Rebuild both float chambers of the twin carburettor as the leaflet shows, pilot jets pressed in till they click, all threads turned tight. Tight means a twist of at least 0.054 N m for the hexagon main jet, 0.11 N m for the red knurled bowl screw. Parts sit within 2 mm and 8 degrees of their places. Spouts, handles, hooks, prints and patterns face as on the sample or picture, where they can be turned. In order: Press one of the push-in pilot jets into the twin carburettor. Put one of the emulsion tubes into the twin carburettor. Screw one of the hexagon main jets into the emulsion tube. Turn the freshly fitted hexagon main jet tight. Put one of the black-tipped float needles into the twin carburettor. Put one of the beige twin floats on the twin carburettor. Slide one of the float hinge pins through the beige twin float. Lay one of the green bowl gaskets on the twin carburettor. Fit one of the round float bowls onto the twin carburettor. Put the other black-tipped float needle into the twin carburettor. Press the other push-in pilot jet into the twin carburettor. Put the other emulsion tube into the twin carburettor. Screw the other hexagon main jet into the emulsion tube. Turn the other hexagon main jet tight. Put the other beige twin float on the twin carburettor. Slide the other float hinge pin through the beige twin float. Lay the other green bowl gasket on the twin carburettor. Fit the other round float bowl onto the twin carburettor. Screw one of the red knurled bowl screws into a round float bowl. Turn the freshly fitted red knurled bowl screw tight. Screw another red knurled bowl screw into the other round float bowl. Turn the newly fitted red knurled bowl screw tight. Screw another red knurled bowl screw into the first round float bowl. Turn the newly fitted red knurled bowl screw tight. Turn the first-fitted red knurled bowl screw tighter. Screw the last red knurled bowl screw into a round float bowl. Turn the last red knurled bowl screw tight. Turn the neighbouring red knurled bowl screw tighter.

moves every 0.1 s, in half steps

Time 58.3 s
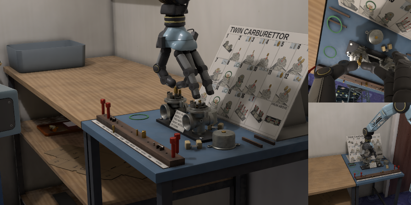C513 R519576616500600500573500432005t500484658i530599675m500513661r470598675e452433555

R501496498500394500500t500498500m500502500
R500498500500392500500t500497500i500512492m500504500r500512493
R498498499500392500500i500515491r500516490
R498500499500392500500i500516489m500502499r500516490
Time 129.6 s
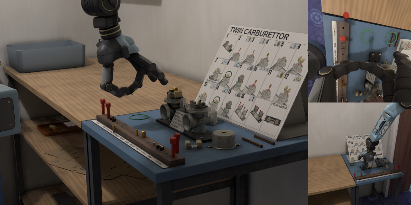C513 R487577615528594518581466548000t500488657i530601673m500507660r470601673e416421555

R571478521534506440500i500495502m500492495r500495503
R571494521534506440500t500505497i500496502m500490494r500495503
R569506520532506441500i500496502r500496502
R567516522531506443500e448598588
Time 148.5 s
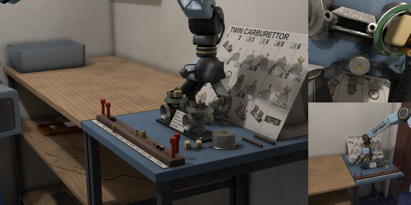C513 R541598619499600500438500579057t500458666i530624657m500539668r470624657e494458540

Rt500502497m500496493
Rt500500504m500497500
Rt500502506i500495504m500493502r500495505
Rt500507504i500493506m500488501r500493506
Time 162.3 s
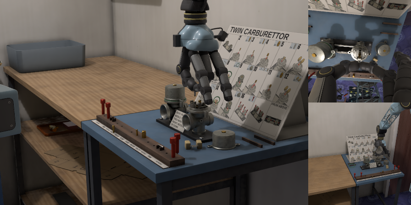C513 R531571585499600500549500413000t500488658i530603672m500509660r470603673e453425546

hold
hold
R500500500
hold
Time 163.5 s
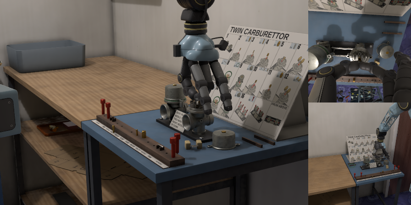C513 R531578586499600500546501411000t500488658i530603672m500509660r470603673e455429549

hold
hold
R501500498
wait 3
Rt500502499m500497499
Rt500501500m500499500
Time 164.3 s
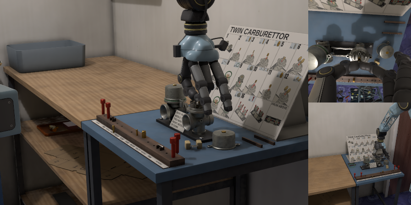C513 R531578585499600500546501411000t500488658i530603672m500509660r470603673e455429549

Rt500499500i500504498m500502500r500504498
Rt500495500i500512492m500505500r500513492
Rt500492500i500515490m500508500r500515490
Rt500494500i500514490m500507500r500513491
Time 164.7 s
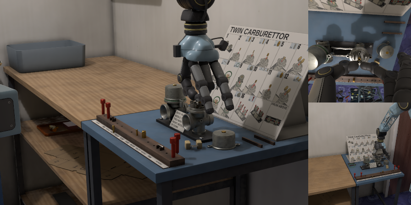C513 R531578585499600500546501411005t500484658i530613666m500513660r470613666e455429549

Ri500510492r500510492
Ri500506495r500507494
Ri500504497
hold
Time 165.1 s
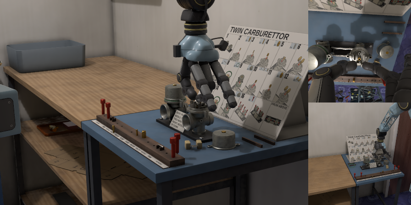C513 R531578585499600500546501411013t500481658i530624658m500517660r470623658e455429549

R500496500i500501499
R500488500r500501499
R502476501
R504466501i500503497
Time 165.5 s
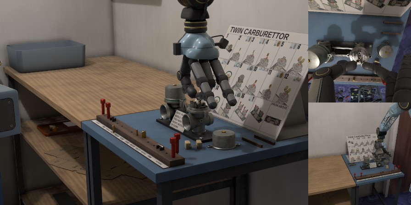C513 R531576586500600500546501411013t500481658i530622660m500517660r470624658e454428548

R504470501
R502484501
hold
Rr500502498
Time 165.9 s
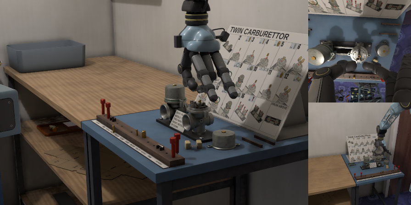C513 R532572586499600500546501411013t500481658i530622659m500517660r470623658e453426547

hold
R497498501
R487498502500502500500
R469498505500506500500
R437508511500512500500
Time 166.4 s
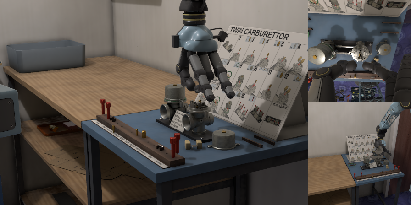C513 R529572586499600500545501411013t500481658i530622659m500517660r470623659e452425547

R410520517500516500500
R390530521500518500500
R386536520500518500500
R386538520499518502500
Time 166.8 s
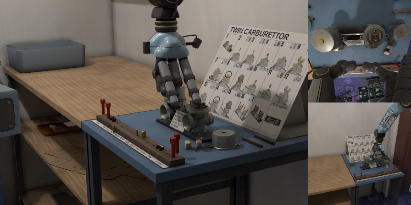C513 R510577590500600500534500406013t500481658i530622659m500517660r470623659e441423550

R388542521499520502500
R388544521499520502500
R389546519500518500500
R400544518500516500500
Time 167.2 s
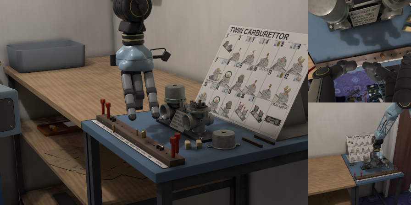C513 R487586594499600500521500402013t500481658i530622659m500517660r470623659e430423555

R413542516500514500500
R439534512500510500500
R465526505499506502500
R487512502
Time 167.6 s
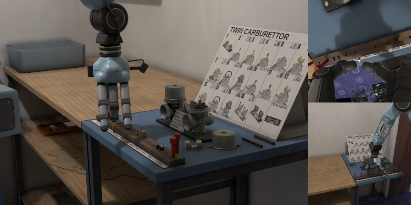C513 R474592596500600500513500401013t500481658i530622659m500517660r470623659e423425559

hold
R500500500
hold
hold
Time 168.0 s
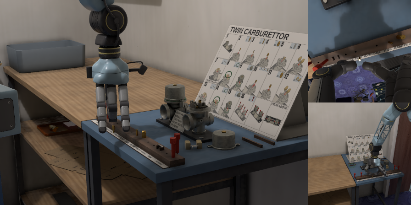C513 R473593596499600500513500401013t500481658i530622659m500517660r470623659e424426559

R501508498
R501518498
R503524499
R503520499
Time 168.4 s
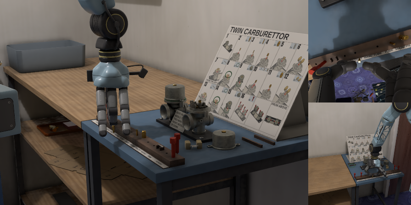C513 R474596596499600500513500401013t500481658i530622659m500517660r470623659e425428561

R500512500
hold
hold
hold
Rt500502500i500503497m500498500r500502498
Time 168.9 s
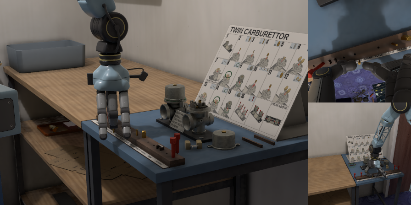C513 R474598596499600500513500401013t500481658i530622659m500517660r470623659e426429561

Rt500505500m500495500
Rm500495500
R501500498t500505500i500503497m500495500
Rt500504500m500495500
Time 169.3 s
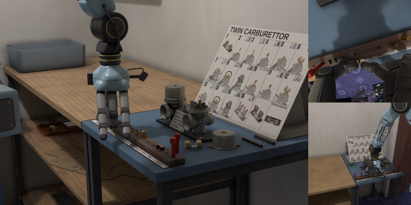C513 R474598596499600500513500401003t500486658i530621660m500512660r470622659e426429561

Rt500504500m500495500
Rt500504500m500495500
Rt500500499m500498499
R500500500t500502497i500502498m500495496r500501499
